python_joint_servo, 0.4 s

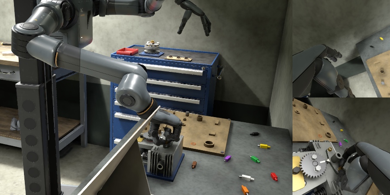R joints -1 79 -10 86 107 -41 -42, 526 -540 81, 11 3 -99, 91 41 11, 0, tips 17 35 107, 25 56 109, 6 45 63, -14 43 56. L joints 80 39 -57 104 55 -95 74, 606 -12 363, 0 0 -100, -100 0 0, 96, tips 17 13 122, 29 -106 123, 6 -107 125, -18 -107 121. Torso joints 746. Base. Camera 523 -1417 522, -7 95 -32, 99 9 4
right.servo_j([-0.024, 1.385, -0.180, 1.504, 1.871, -0.710, -0.731])
right.gripper.move(0.000)
right.move_thumb(0.017, 0.035, 0.107)
right.move_index(0.025, 0.056, 0.109)
right.move_middle(0.006, 0.045, 0.063)
right.move_ring(-0.014, 0.043, 0.056)
left.servo_j([1.405, 0.683, -0.993, 1.809, 0.956, -1.658, 1.285])
left.gripper.move(0.096)
left.move_thumb(0.017, 0.013, 0.122)
left.move_index(0.029, -0.106, 0.123)
left.move_middle(0.006, -0.107, 0.125)
left.move_ring(-0.018, -0.107, 0.121)
torso.move(0.746)
base.move(0.000, 0.000, 0.000)

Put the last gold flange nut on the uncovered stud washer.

right.servo_j([-0.067, 1.448, -0.232, 1.580, 1.785, -0.565, -0.512])
right.move_thumb(0.018, 0.040, 0.105)
right.move_index(0.025, 0.049, 0.106)
right.move_ring(-0.013, 0.043, 0.056)
left.servo_j([1.404, 0.683, -0.993, 1.810, 0.955, -1.658, 1.286])
